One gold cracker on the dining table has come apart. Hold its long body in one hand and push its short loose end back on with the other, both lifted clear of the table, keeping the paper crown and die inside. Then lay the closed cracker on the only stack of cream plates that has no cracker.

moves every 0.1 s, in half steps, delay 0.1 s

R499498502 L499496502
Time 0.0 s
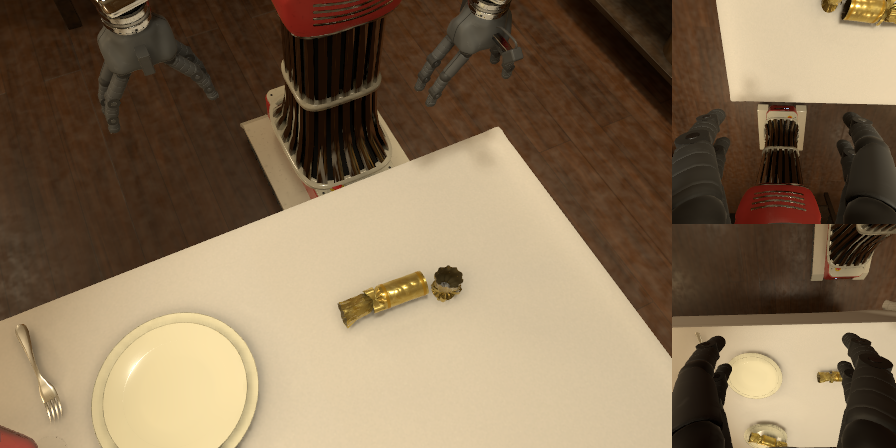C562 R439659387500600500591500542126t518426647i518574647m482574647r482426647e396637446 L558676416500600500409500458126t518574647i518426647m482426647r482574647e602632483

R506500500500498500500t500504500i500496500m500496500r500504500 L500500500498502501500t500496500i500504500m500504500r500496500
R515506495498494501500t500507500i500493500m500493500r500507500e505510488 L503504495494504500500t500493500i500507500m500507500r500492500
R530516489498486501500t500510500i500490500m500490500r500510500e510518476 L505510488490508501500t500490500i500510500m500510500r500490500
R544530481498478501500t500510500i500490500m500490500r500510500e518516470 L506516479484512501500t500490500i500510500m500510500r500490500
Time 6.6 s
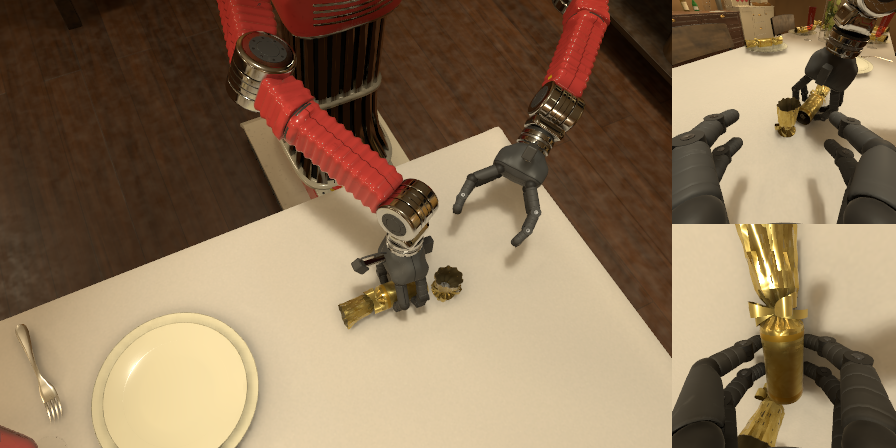C562 R535739345506598484465517592039t518471646i518526646m482527646r482472646e473669412 L572715368450541424416500555100t518558646i518442646m482442646r482558647e630688490

R496482499501500496500
R492470500502500493500
R490460501505500488500
R485452498507500481500
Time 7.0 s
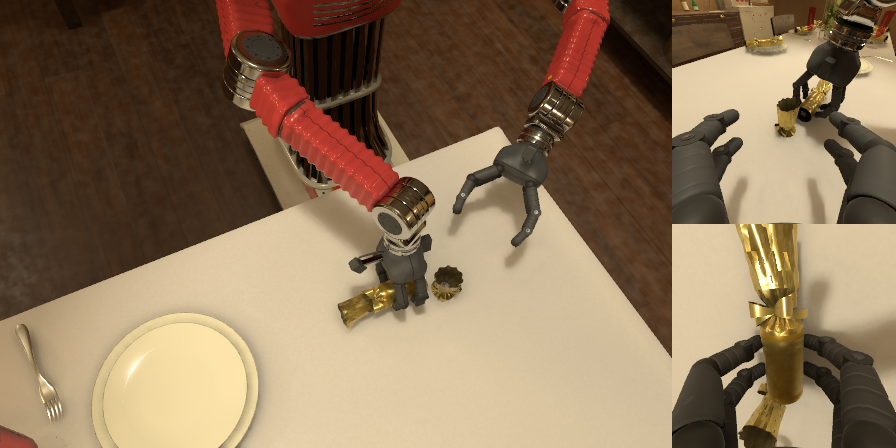C562 R534734345512598486466517592039t518471646i518526646m482527646r482472646e469667411 L572715368450541424416500555100t518558646i518442646m482442646r482558647e630688490

R483452499510500476500
R482456501512500471500 L498498501
R480456504514500469500
R480458504512500469500e446498499 L493504496
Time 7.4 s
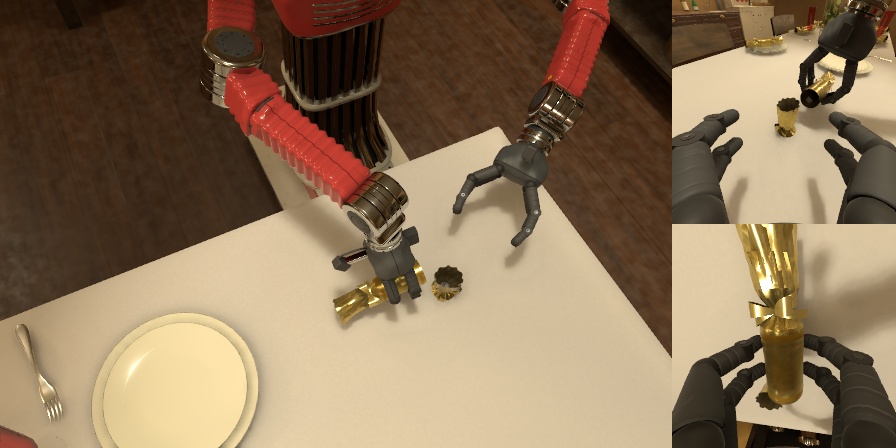C562 R531726345529595493469517594039t518471646i518526646m482527646r482472646e457666410 L572715368450541424416500555100t518558646i518442646m482442646r482558647e629688490

R480458502512500469500 L486510489
R480456502511500467500 L480520481
R480458502513500467500 L474526476
R480460504514500469500 L474528476
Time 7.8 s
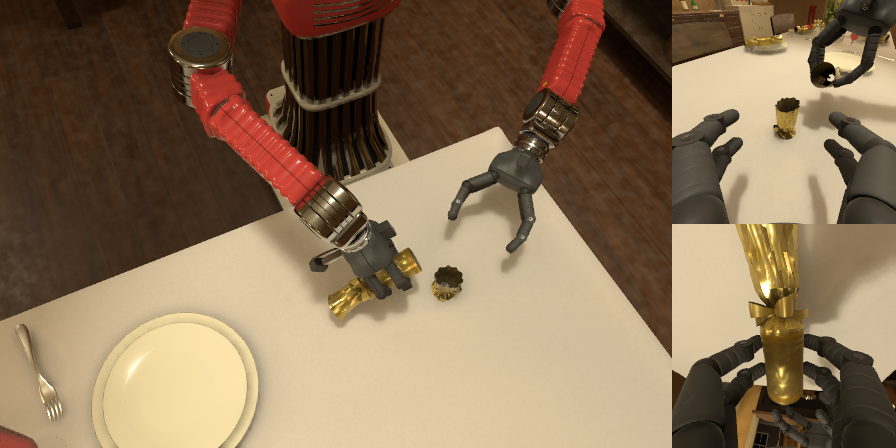C562 R527716346551586501473516595039t518471646i518526646m482527646r482472646e446668411 L569719364450541424417500555100t518558646i518442646m482442646r482558647e625691486

R482458501512500469500 L477526478
R484462503510500472500 L480518483
R484470503510500476500 L488510489
R488476503506500484500 L495502497
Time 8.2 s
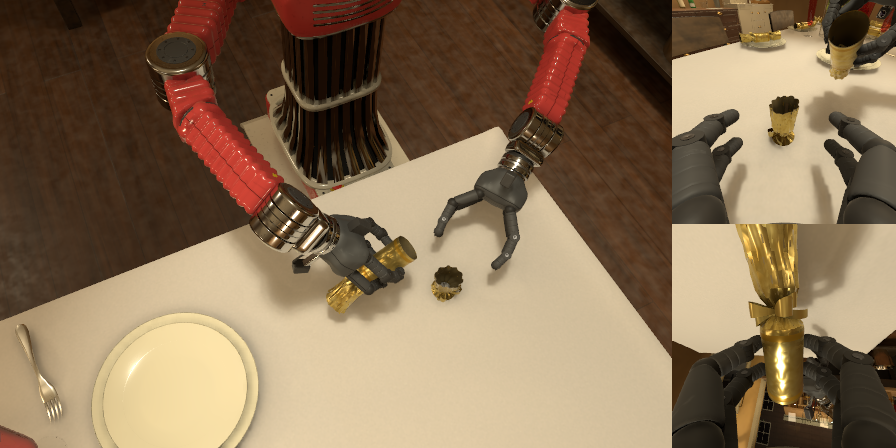C562 R524707346570571508476513596039t518471646i518526646m482527646r482472646e440671411 L564725359450541424417500555100t518558646i518442646m482442646r482558647e620694482

R494484502503500491500
R499490502503500495500
R499496502
hold
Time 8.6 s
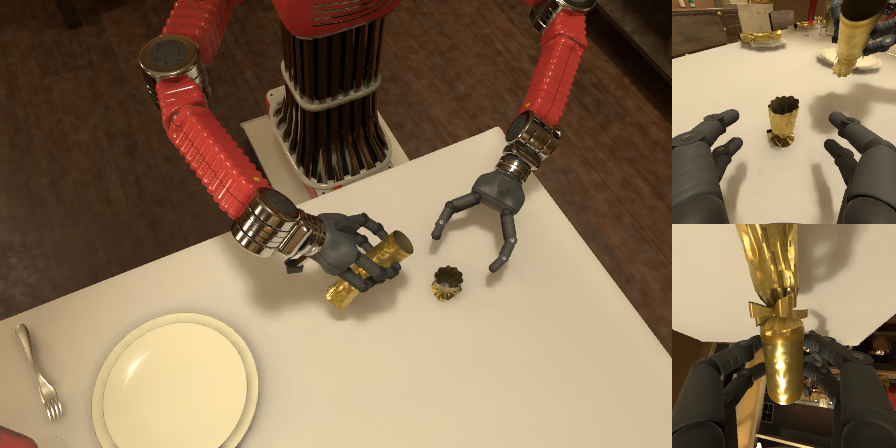C562 R523706346573567509477512597039t518471646i518526646m482527646r482472646e438672411 L564725360450541424416500555100t518558646i518442646m482442646r482558647e620694482

hold
L497500497t500498500i500502500m500502500r500499500
L493504492t500494500i500505500m500505500r500495500
L487510485t500495500i500505500m500505500
